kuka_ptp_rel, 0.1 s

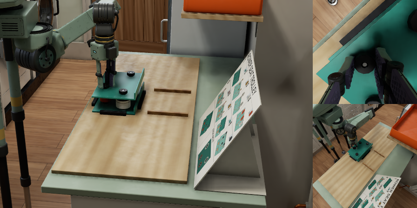R joints -54 104 58 137 57 99 137, 482 -93 97, 0 0 -100, 74 67 0, 29. Torso joints 619. Base. Camera 617 -1782 796, 2 91 -42, 100 -2 2

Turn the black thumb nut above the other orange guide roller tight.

PTP_REL {A1 -0.09, A2 0.99, A3 -1.61, A4 -1.38, A5 -1.64, A6 0.91, A7 0.15}
GRIP(38.1)
